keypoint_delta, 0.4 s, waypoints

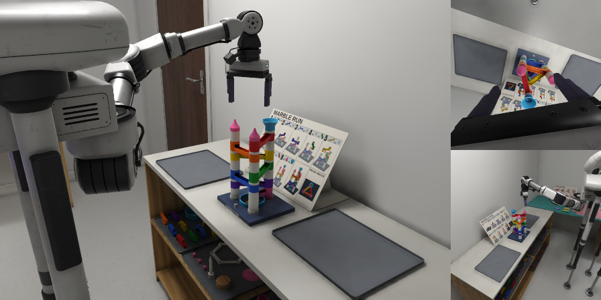R 67 254 1100, 0 100 0, -87 0 50, 110. Base. Camera 662, -1 35 94, 100 2 0

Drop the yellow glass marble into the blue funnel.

done
